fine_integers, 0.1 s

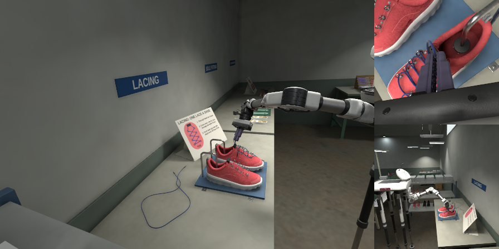R 835 -35 176, 28 58 -77, 90 -44 0, 4. Base. Camera 659 1025 639, 40 -86 -32, -92 -39 -9
83543,-3524,17630,-22529,-14002,-8162,364,0,0,0

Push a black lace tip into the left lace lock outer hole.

83698,-3280,17234,-22553,-13980,-8046,0,-6,-1,0
